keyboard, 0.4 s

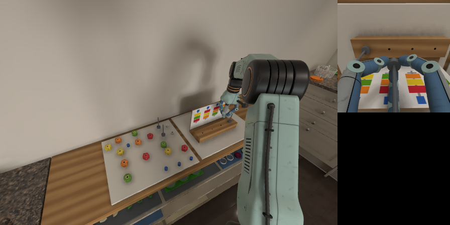R 316 507 605, -1 100 -1, -100 -1 6, 19, tips 0 -17 146, 16 9 146, -15 8 146. Base. Head -27 39. Camera 662, 0 63 77, 100 0 0

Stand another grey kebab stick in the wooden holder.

> d7 f46 w11 x15
